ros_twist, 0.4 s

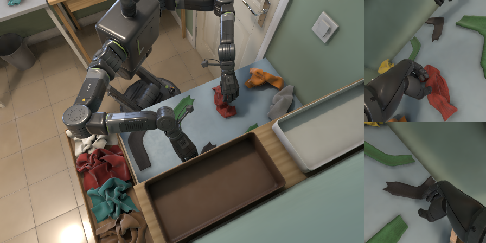R 543 -389 107, 0 0 -100, 94 -35 0, 30, tips 15 24 124, 21 70 125, 4 69 125, -12 70 122, -27 72 109. L 562 -46 63, 0 0 -100, -64 77 0, 24, tips 15 -27 125, 21 -66 125, 4 -67 125, -13 -67 121, -28 -69 109. Base. Camera 668 -619 1043, -21 34 -92, 88 47 -3

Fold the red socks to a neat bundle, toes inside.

right_twist: {linear: {x: 0.000, y: 0.000, z: 0.000}, angular: {x: 0.00, y: 0.00, z: 0.00}}
right_gripper: {position: 0.030}
right_thumb: {thumb_x: 0.000, thumb_y: 0.000, thumb_z: 0.000}
right_index: {index_x: 0.000, index_y: 0.000, index_z: 0.000}
right_middle: {middle_x: 0.000, middle_y: 0.000, middle_z: 0.000}
right_ring: {ring_x: 0.000, ring_y: 0.000, ring_z: 0.000}
right_little: {little_x: 0.000, little_y: 0.000, little_z: 0.000}
left_twist: {linear: {x: -0.007, y: -0.001, z: -0.040}, angular: {x: 0.00, y: 0.00, z: 0.00}}
left_gripper: {position: 0.024}
left_thumb: {thumb_x: 0.000, thumb_y: 0.000, thumb_z: 0.000}
left_index: {index_x: 0.000, index_y: 0.000, index_z: 0.000}
left_middle: {middle_x: 0.000, middle_y: 0.000, middle_z: 0.000}
left_ring: {ring_x: 0.000, ring_y: 0.000, ring_z: 0.000}
left_little: {little_x: 0.000, little_y: 0.000, little_z: 0.000}
cmd_vel: {linear: {x: 0.000, y: 0.000}, angular: {z: 0.000}}
